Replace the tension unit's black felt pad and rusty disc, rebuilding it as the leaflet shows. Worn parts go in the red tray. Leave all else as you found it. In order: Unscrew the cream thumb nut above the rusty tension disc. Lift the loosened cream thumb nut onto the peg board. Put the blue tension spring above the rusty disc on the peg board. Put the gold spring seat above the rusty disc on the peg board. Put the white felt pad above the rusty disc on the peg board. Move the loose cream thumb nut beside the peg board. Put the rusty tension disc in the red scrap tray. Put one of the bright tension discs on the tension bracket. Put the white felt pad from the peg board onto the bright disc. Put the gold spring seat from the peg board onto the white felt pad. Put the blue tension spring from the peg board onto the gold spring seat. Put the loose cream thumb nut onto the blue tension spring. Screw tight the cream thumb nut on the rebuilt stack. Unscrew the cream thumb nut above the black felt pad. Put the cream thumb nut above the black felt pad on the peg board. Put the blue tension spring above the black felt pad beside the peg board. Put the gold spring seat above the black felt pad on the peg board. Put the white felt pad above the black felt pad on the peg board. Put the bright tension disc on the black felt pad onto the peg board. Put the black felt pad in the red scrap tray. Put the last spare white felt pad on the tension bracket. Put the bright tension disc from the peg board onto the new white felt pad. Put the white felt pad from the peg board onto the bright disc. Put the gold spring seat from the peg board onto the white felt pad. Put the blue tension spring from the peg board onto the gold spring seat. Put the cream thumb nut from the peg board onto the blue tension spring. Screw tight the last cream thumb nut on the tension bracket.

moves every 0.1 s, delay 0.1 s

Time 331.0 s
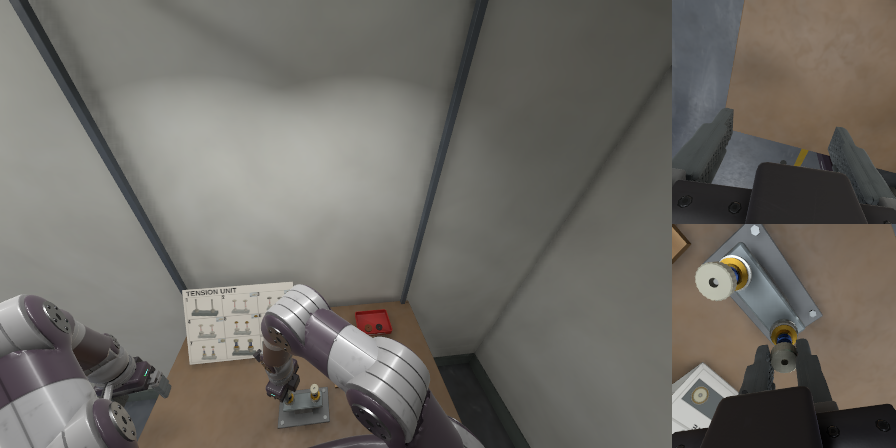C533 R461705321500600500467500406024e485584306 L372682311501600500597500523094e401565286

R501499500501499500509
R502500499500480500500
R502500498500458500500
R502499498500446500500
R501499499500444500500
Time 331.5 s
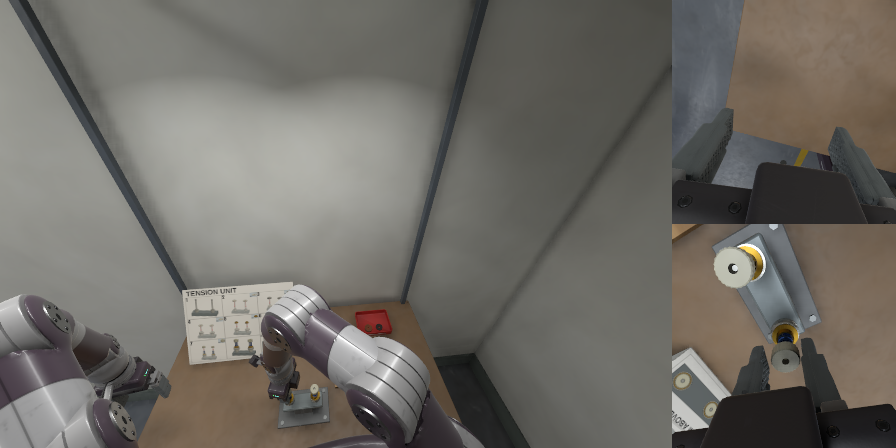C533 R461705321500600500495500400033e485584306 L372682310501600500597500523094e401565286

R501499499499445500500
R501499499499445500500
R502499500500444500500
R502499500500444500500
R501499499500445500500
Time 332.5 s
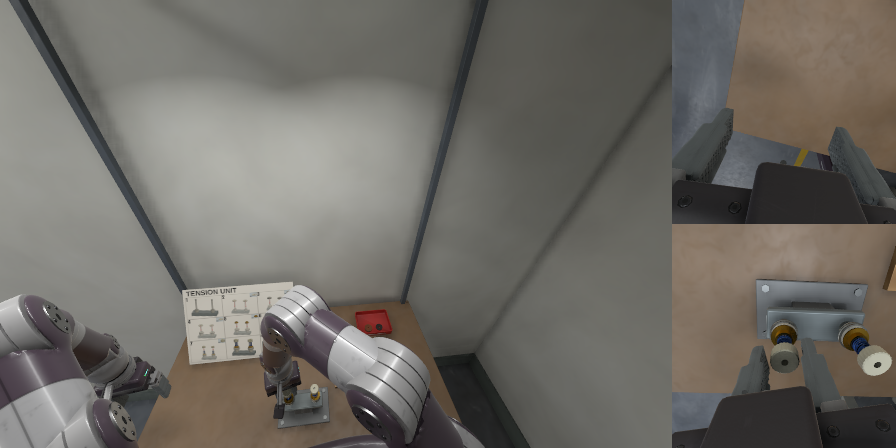C533 R461705321500600500590500543033e485584306 L372682311501600500597500523094e401565286

R501499500500444501500
R501499499500444500500
R502499499500445500500
R501499499500445500500
R501499499500445500500
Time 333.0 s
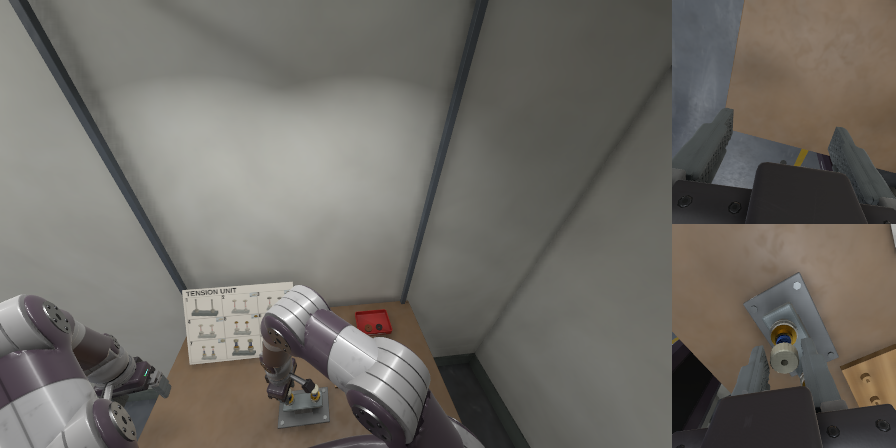C533 R461705321500600500510500600033e485584306 L372682311501600500597500523094e401565286

R501499499500444500500
R502499500500444500500
R501499500500445500500
R501499499500445500500
R501500499499444500500
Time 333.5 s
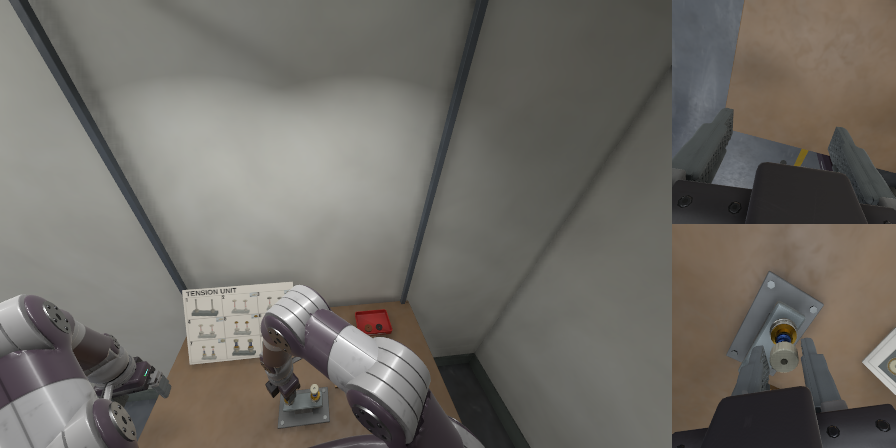C533 R461704321500600500420500560033e485584306 L372682311501600500597500523094e401565286

R501499499499444501500
R501499500500445501500
R502499500500445501500
R501499499500448500486
R501499499500465500500
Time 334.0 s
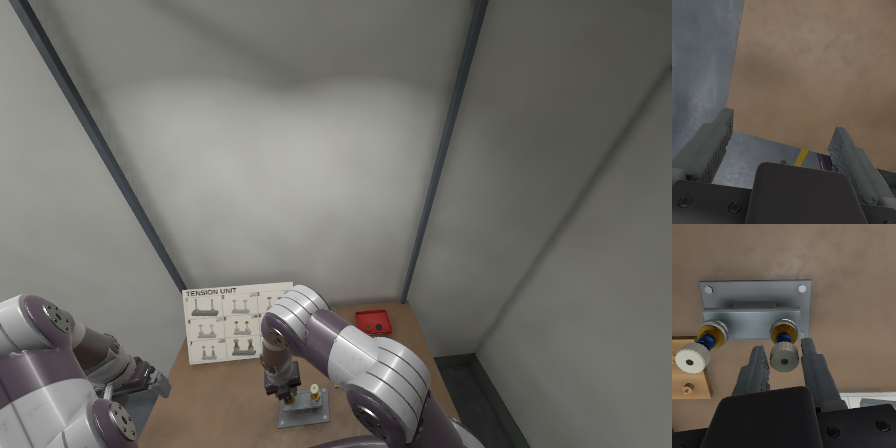C533 R461705321500600500407500462033e485584306 L372682311501600500597500523094e401565286

R501499499500488500500
R501499499500518500500
R501499499500541500493
R501499499500552500504
R501499499501554500500
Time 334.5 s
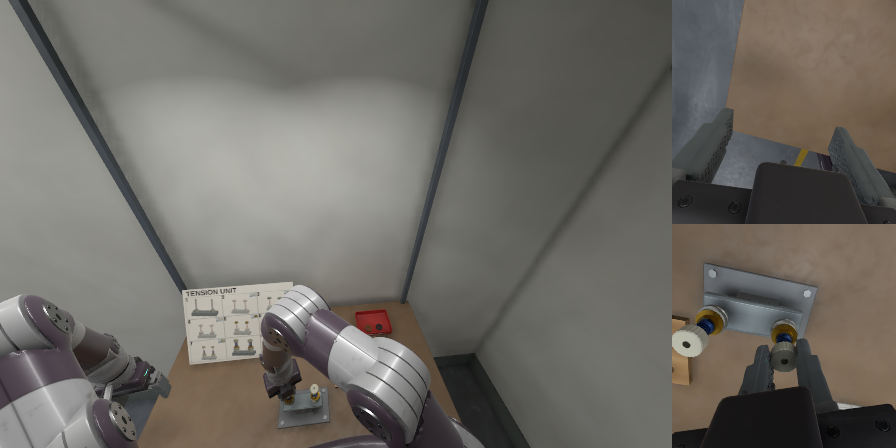C533 R461705321500600500408500461025e485584306 L372682310501600500597500523094e401565285

R501499499501554500500
R501499499500553500500
R501499499500553500500
R501499499500553500500
R501499499500553500500
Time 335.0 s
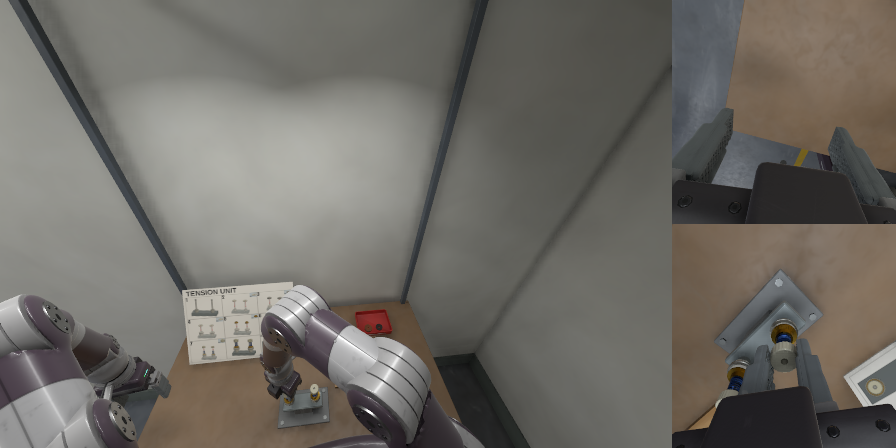C533 R461705321500600500417500556025e485584306 L372682310501600500597500523094e401565286

R501499499500554500500
R501499499500554500500
R501499499500553500500
R500499500501553500500
R500499500501554500500
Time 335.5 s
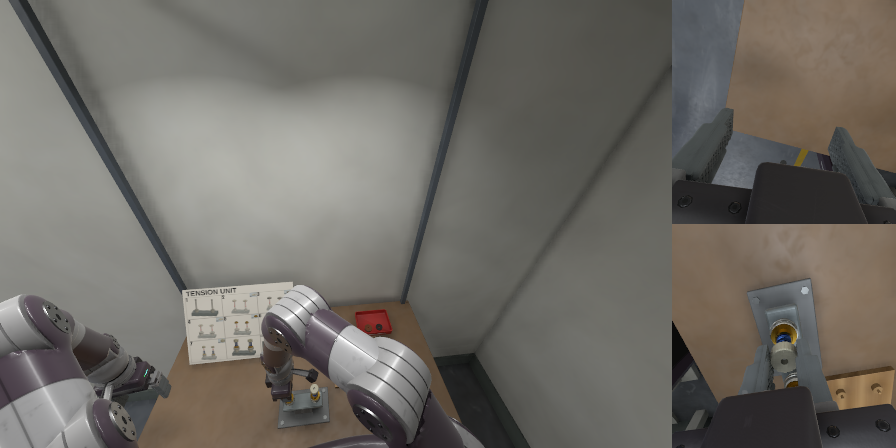C533 R461705321500600500501500600025e485584306 L372682310501600500597500523094e401565286

R500499500500554500500
R501499500500553500500
R501499500500553500500
R501499500501553500500
R501499500501554500500
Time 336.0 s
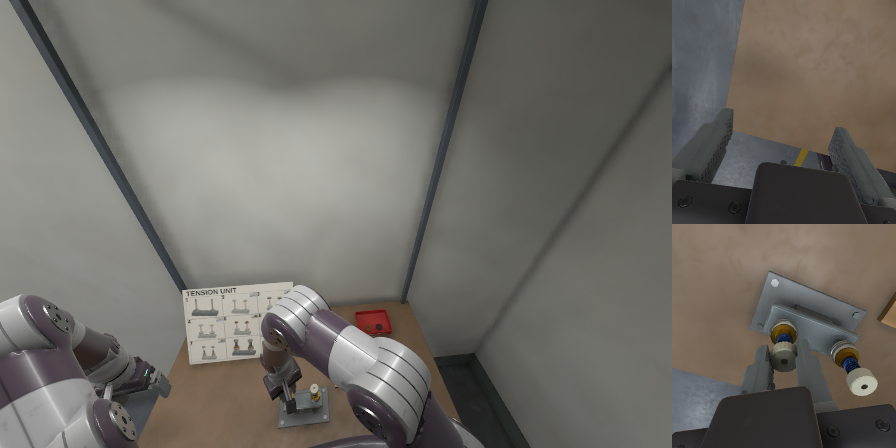C533 R461705321500600500584500554025e485584306 L372682311501600500597500523094e401565286

R501499500501554500500
R501499500500553500500
R501499500500553500500
R501499500500554500500
R501499500501553499500
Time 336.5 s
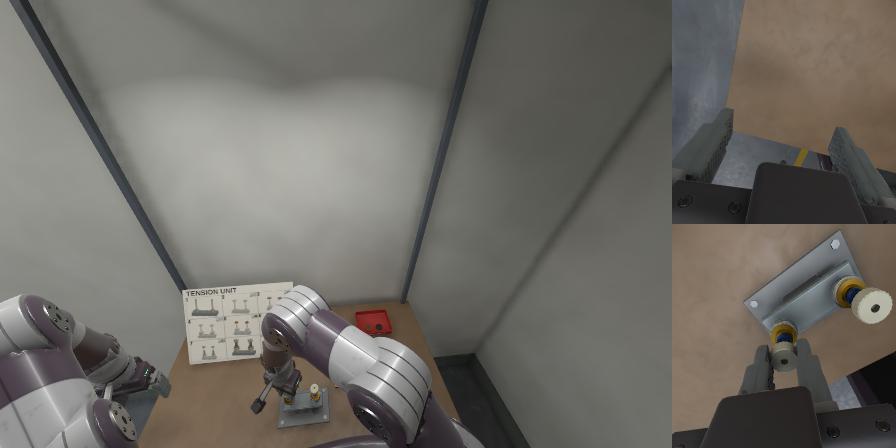C533 R461705321500600500591500459025e485584306 L372682311501600500597500523094e401565286

R501499500501553499500
R501499500500550500500
R501499500500532501500
R501499499500512500500
hold
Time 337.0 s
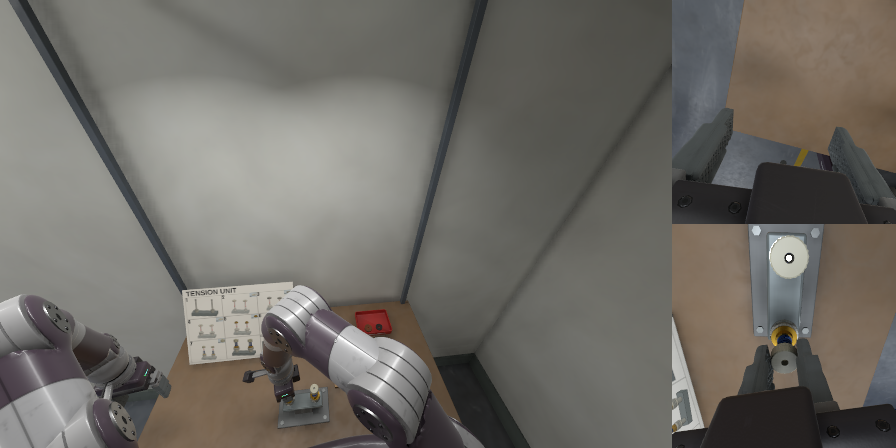C533 R461705321500600500530500405025e485584306 L372682311500600500597500523094e401565286

hold
R500499499500523500500
R500499500500541500500
R501499500501531500500
R502499500500512500500
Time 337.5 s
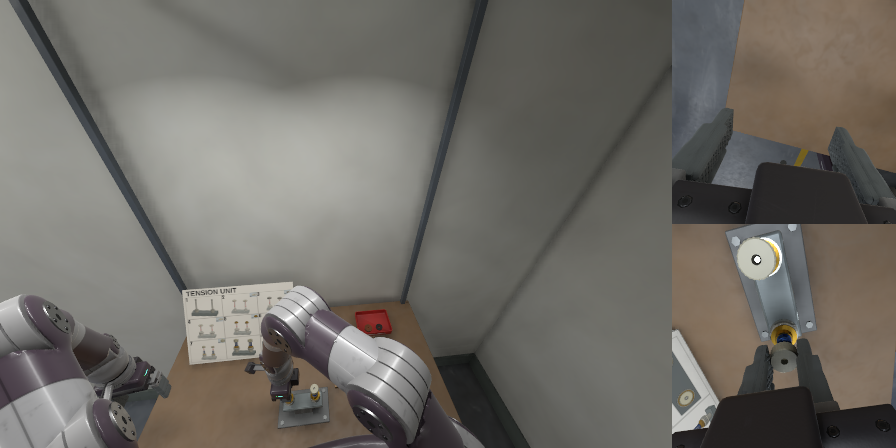C533 R461705321500600500499500400026e485584306 L372682311501600500597500523094e401565286

hold
hold
R501499500500500501515
hold
R502499499500500500500
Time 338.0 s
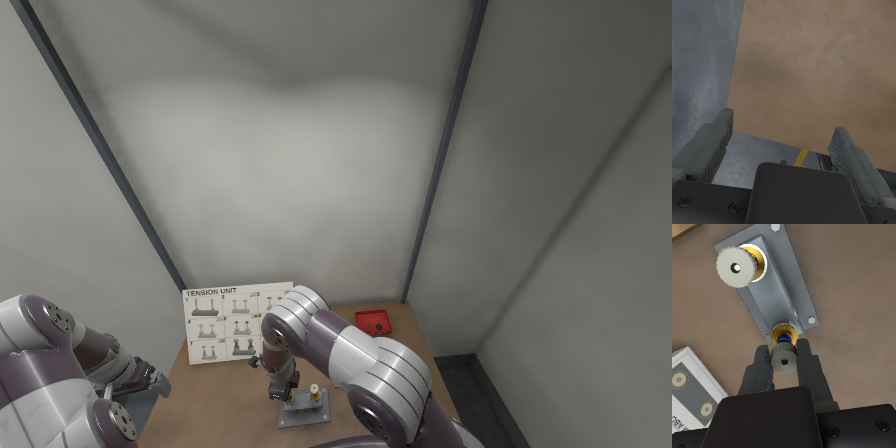C533 R461705322500600500489500401039e485584306 L372682311501600500597500523094e401565286

hold
hold
hold
hold
R501490499
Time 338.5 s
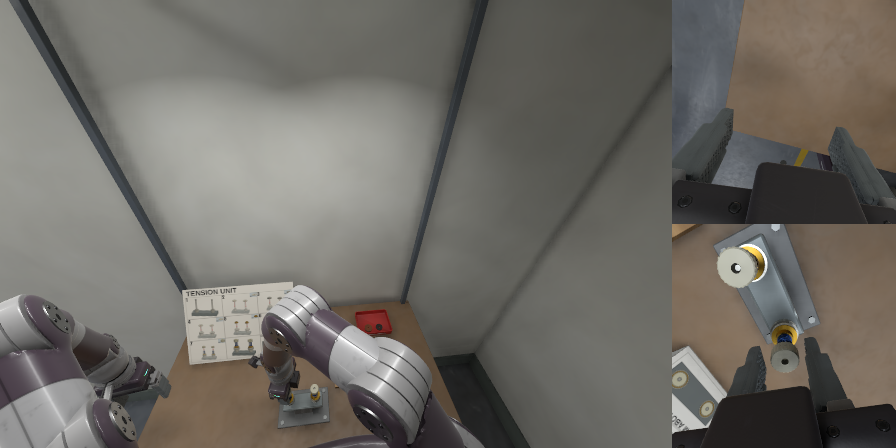C533 R461704321500600500489500401040e485584306 L372682311501600500597500523094e401565286

R501480499
R503479498500496500500
R506483496500491500518
R509484494500486500500
R512483491500483500519
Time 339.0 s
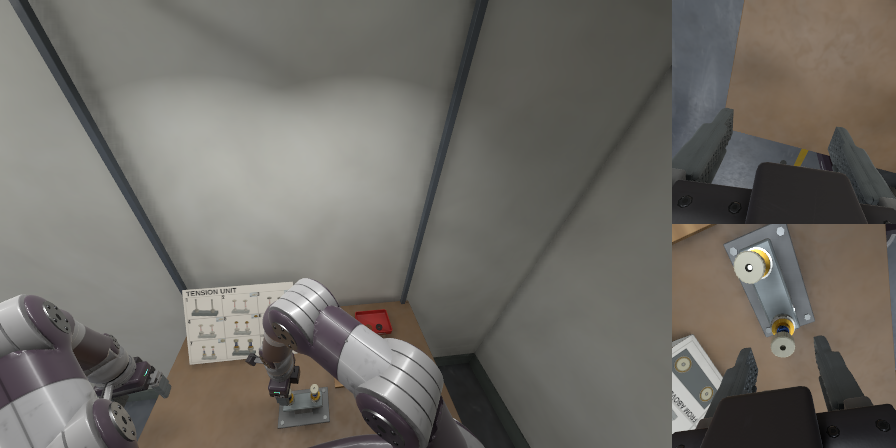C533 R463696320500600500497500400058e488577304 L372682311501600500597499523094e401565286

R516482489500482500500
R518483488500482500518
R518485488500482499500
R517486488500482499500
R515487489499483500500e507486495 Le500501501
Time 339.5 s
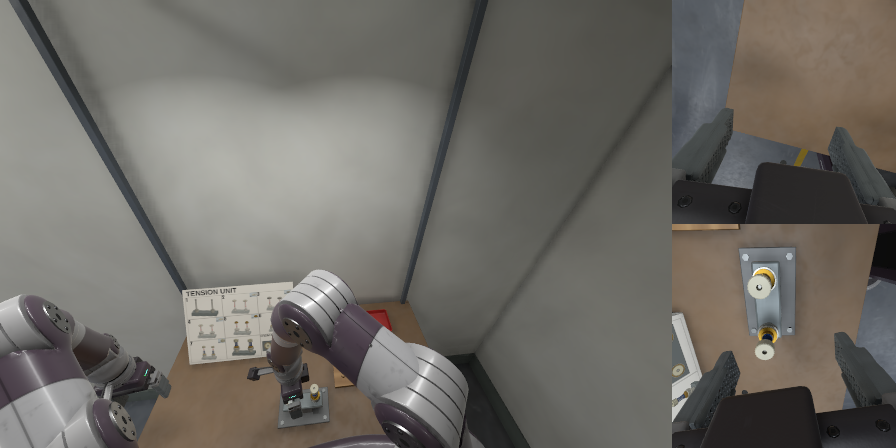C533 R471687315500600501531501405094e494568299 L372682311501600500597499523094e401565286

R513489491499483500500
R510493493500485499500
R507495495500489499500
R504497497500494500500
hold
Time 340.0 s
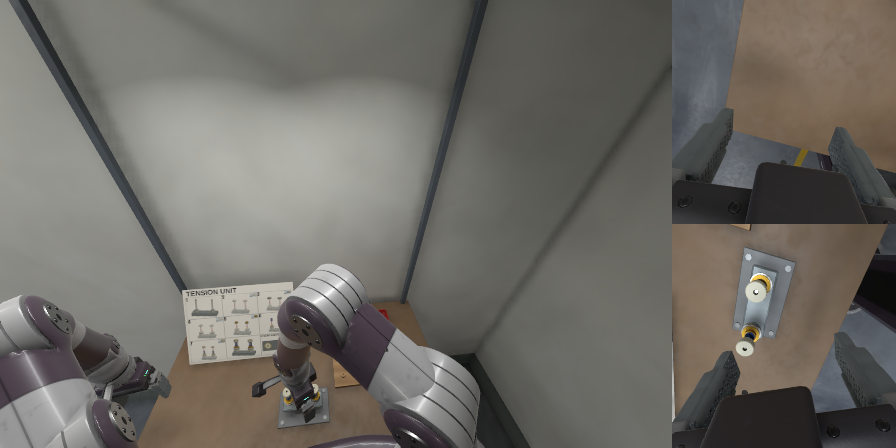C533 R475683311500600500554500416094e498562297 L372682311501600500597499523094e401566286

hold
hold
hold
hold
hold
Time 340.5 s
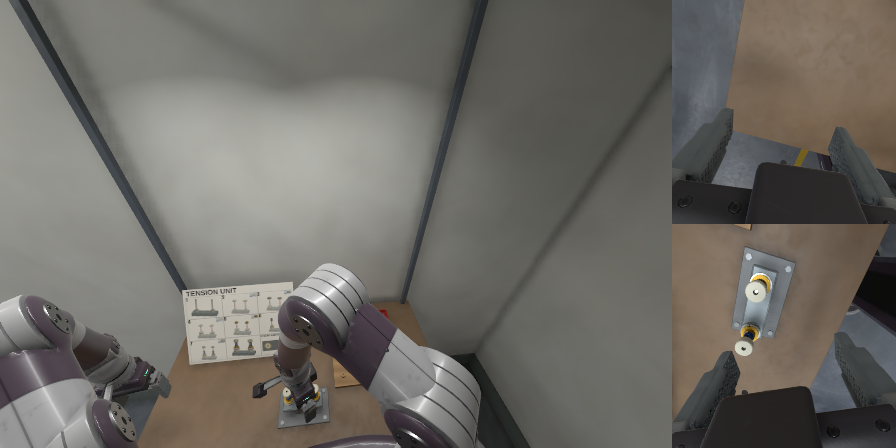C533 R476683311500600500555500416094e498562296 L372682311501600500597500523094e401566286

hold
hold
hold
hold
hold
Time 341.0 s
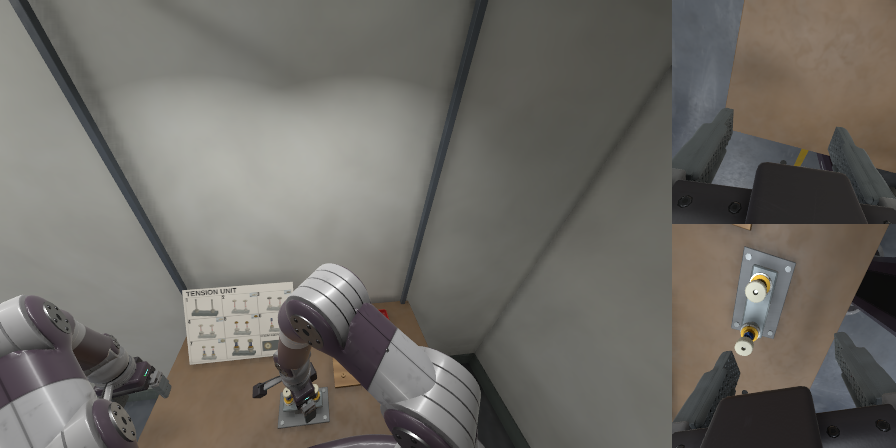C533 R476683311500600500555500416094e498562297 L372682311501600500597500523094e401565286

done
